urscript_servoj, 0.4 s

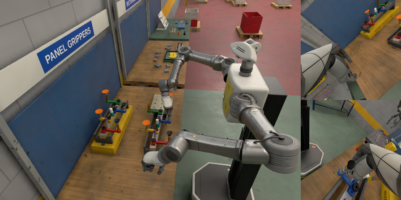R joints 78 54 -87 120 105 -42 -39, 496 -54 164, 1 0 -100, -32 95 0, 7, tips 16 34 134, 17 65 135, 7 49 68, -11 47 60. L joints 95 117 -104 121 94 -41 11, 502 551 333, 0 0 -100, -98 20 0, 26, tips 14 -21 134, 16 -80 136, 7 -47 80, -11 -44 71. Torso joints 845. Base. Camera 372 1093 1134, 18 -79 -58, -98 -19 -5
servoj([1.3676, 0.9435, -1.5201, 2.0973, 1.8266, -0.7321, -0.6787]) # right
rq_move(238) # right
set_thumb([0.016, 0.034, 0.134]) # right
set_index([0.017, 0.065, 0.135]) # right
set_middle([0.007, 0.049, 0.068]) # right
set_ring([-0.011, 0.047, 0.060]) # right
servoj([1.6617, 2.0443, -1.8072, 2.1124, 1.6490, -0.7089, 0.1875]) # left
rq_move(191) # left
set_thumb([0.014, -0.021, 0.134]) # left
set_index([0.016, -0.080, 0.136]) # left
set_middle([0.007, -0.047, 0.080]) # left
set_ring([-0.011, -0.044, 0.071]) # left
set_torso([0.845])
set_base([0.000, 0.000, 0.0000])

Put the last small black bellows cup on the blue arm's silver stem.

servoj([1.3651, 0.9471, -1.5559, 2.1118, 1.7708, -0.6845, -0.6679]) # right
rq_move(255) # right
set_thumb([0.018, 0.054, 0.127]) # right
set_index([0.020, 0.045, 0.127]) # right
servoj([1.6619, 2.0438, -1.8071, 2.1116, 1.6497, -0.7093, 0.1870]) # left
rq_move(190) # left
